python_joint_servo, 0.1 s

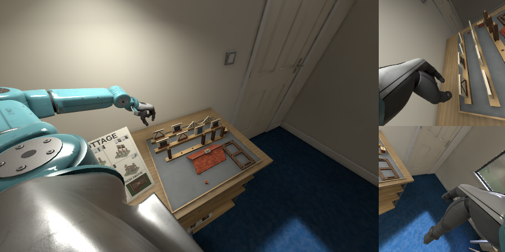R joints 77 52 -57 134 -122 100 -111, 429 -200 309, 0 0 -100, 100 0 0, 96, tips 15 -12 123, 21 106 124, 4 106 125. L joints 90 106 -103 104 74 -36 20, 361 587 168, 1 0 -100, -97 -24 -1, 17, tips 15 -24 124, 15 -69 126, 6 -43 74. Torso joints 371. Base. Head 43 41. Camera 109 57 615, 55 51 -66, 68 -73 0
right.servo_j([1.338, 0.913, -1.000, 2.335, -2.132, 1.748, -1.937])
right.gripper.move(0.096)
right.move_thumb(0.015, -0.012, 0.123)
right.move_index(0.021, 0.106, 0.124)
right.move_middle(0.004, 0.106, 0.125)
left.servo_j([1.566, 1.853, -1.803, 1.814, 1.292, -0.630, 0.352])
left.gripper.move(0.017)
left.move_thumb(0.015, -0.024, 0.124)
left.move_index(0.015, -0.069, 0.126)
left.move_middle(0.006, -0.043, 0.074)
torso.move(0.371)
base.move(0.000, 0.000, 0.000)
head.move(0.751, 0.723)

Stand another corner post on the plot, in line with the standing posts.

right.servo_j([1.337, 0.913, -1.001, 2.334, -2.133, 1.747, -1.938])
left.servo_j([1.555, 1.740, -1.792, 1.824, 1.260, -0.631, 0.397])
left.move_index(0.015, -0.069, 0.125)
left.move_middle(0.006, -0.044, 0.074)
head.move(0.749, 0.722)
